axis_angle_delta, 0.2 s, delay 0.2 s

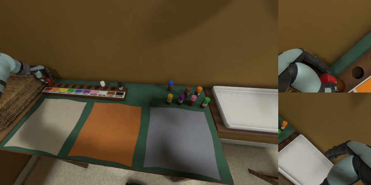R 423 -367 258, 0 0 -100, 100 0 0, 81, tips 13 -10 103, 18 89 104, 3 90 105. L 565 625 69, 0 0 -100, -99 -16 0, 14, tips 13 -25 104, 18 -51 105, 4 -52 105. Base. Head 12 34. Camera 215 18 467, 63 17 -76, 19 -98 -5

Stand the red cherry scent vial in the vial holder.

right position: 0.0 0.0 0.0; rotation: 0.97 -0.24 -0.11 0.1
left position: 0.0 -0.1 -0.5; gripper: 0.0; thumb: 0.2 -1.6 -0.5; index: -0.1 1.1 -0.4; middle: 0.0 0.6 -0.2
base: 0.0 0.0 0.0
